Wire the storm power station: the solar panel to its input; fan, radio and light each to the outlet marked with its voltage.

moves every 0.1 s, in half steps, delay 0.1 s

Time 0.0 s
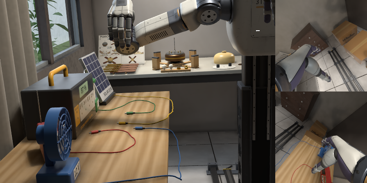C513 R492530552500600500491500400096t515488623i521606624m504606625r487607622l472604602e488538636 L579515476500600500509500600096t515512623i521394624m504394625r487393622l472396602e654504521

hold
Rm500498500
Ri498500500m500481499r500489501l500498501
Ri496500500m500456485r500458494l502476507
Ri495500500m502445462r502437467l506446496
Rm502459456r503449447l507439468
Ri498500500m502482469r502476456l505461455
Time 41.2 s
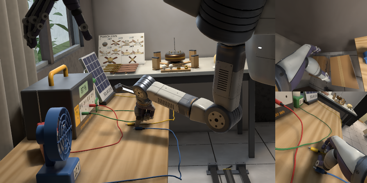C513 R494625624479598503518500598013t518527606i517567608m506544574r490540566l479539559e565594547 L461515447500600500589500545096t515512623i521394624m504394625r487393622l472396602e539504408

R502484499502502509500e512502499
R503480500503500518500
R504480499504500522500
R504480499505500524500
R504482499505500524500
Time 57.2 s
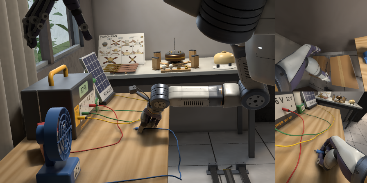C513 R496626610455589508517500599001t518534606i518557608m506544567r491540560l479540554e596582570 L461515447500600500589500545096t515512623i521394624m504394625r487393622l472396602e539504408

R500478500i501493497m500501497r499501498l500501498
R498456501t501507497
R497440502m500500498r500501498l500501498e497490520
R493424513502500499500r500501498e490484533
R486418531e477482543
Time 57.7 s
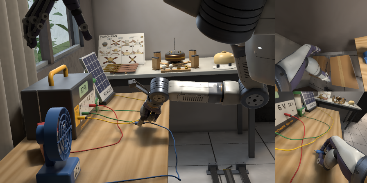C513 R495616611455589508517500598001t518534606i518557608m506545564r490542557l478542552e595581573 L461515447500600500589500545096t515512623i521394624m504394625r487393622l472396602e539504408

R469436559e461482548
R456464584499500498500e448482550
R450488599e439480549
R448498600499498498500t501508497i502492496m500501499r500501499e440478546
R449502602t501510496i502491495e437476543
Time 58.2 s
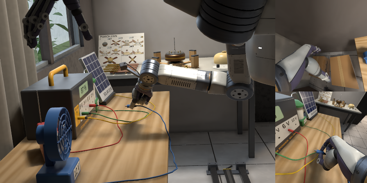C513 R486606628456590508517500599001t518534606i518557608m506545564r490542556l478542551e582576585 L461516447500600500589500545096t515512623i521394624m504394625r487393622l472396602e539504408

R449500602502500499500t501511494i502490494e435472540
R448502600t502513493i502488493e429468539
R444504595502500499500t502514492i502487492
R436508581t502515492i503486491
R433510561
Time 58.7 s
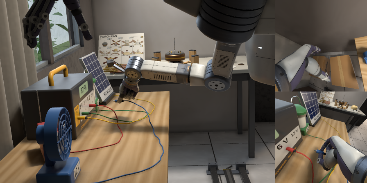C513 R472606652457590507516500599001t518535606i519556608m506546563r490543556l478542551e564568593 L461515447500600500589500545096t515512623i521394624m504394625r487393622l472396602e539504408

R438512537502500499500
R449512519
R465508507
R478504501t501513493i502487492
R490502500500500500500t501509496i502491495l500500499
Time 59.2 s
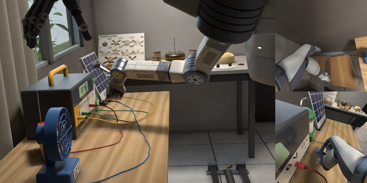C513 R459608659458590507516500599001t518535606i519556608m506546563r490543556l478542551e551564594 L461516447500600500589500545096t515512623i521394624m504394625r487393622l472396602e539504408

R496502501t501507497i501493496
hold
hold
Ri500493496
hold
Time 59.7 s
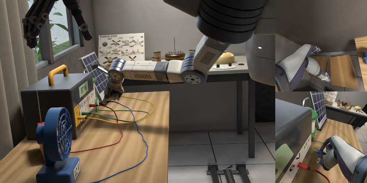C513 R458609659458590507516500599002t518534607i520556608m506546563r490543555l478542550e550564594 L461515447500600500589500545096t515512623i521394624m504394625r487393622l472396602e539504408

hold
hold
R488500501500500497500
R478500504498500494500
R474498505
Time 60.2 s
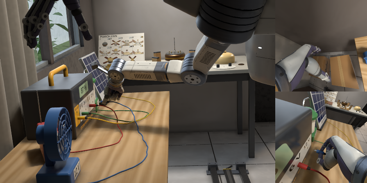C513 R457609659459591507516500599002t518534607i519556608m506546563r490543555l478542550e547563594 L461515447500600500589500545096t515512623i521394624m504394625r487393622l472396602e539504408

R476500505499500496500
R482500503
R487498503
R491498502
R491500502
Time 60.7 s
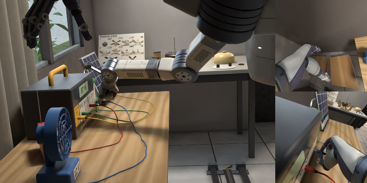C513 R452609660461592507516500599002t518534607i519556608m506546563r490543555l478542550e541560593 L461515447500600500589500545096t515512623i521394624m504394625r487393622l472396602e539504408

R490500500
R489500499
R489498499
R490498497t501508496l500500501
R490500497t502509495i502491495
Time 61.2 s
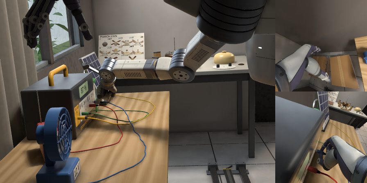C513 R451609660461592507517500599001t517534606i519556608m506546563r490543555l478542550e539560593 L461515447500600500589500545096t515512623i521394624m504394625r487393622l472396602e539504408

Rt502511494i502490494
Rt502512494i502488493
Rt503513493i503487492
Rt503515492i502485490
hold
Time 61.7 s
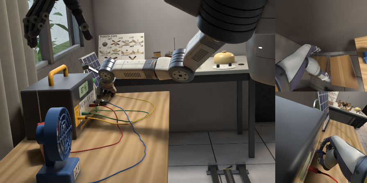C513 R450609660461592507517500599001t517535606i520557608m506546563r490543556l478542551e538560593 L461515448500600500589500545096t515512623i521394624m504394625r487393622l472396602e539504408

hold
hold
R496498501499500498500
R494496499498500494500t504521487i505479485r500500501l501500500
R489496499t505526482i506475479
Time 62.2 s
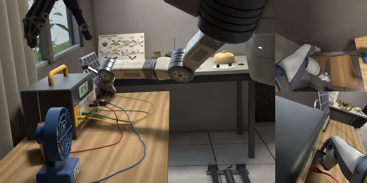C513 R450609660462592506517500599001t517535606i518557608m506546563r490543556l478542551e538559593 L461515447500600500589500545096t515512623i521394624m504394625r487393622l472396602e539504408

R483496498t506527481i507475478
R478496497t506527480i507474477r499500500
R475496497t507527481
hold
hold
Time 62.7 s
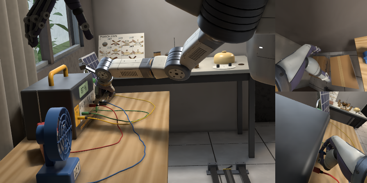C513 R448609660464593506517500599000t515537605i518558608m506546563r490543556l478542551e534558592 L462515448500600500589500545096t515512623i521394624m504394625r487393622l472396602e539504408

hold
hold
R481496495
R478496494
Rt506526480
hold
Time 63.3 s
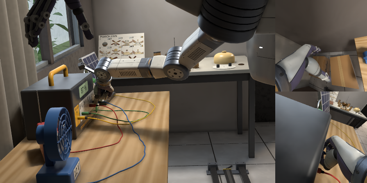C513 R448608660464593506518500598000t515538605i518559608m506546563r489543556l478542551e534558592 L462515448500600500589500545096t515512623i521394624m504394625r487393622l472396602e539504408

R479498496
hold
hold
R489498499
R497498502e510496510
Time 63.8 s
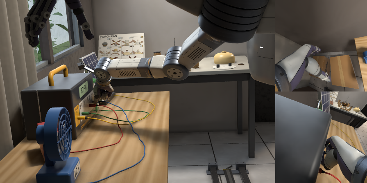C513 R448608659464593506517500598000t514539605i518559608m506546563r489543556l478542551e534558592 L462515447500600500589500545096t515512623i521394624m504394625r487393622l472396602e539504408

R502498503
R505498504
hold
R504498502
hold
hold
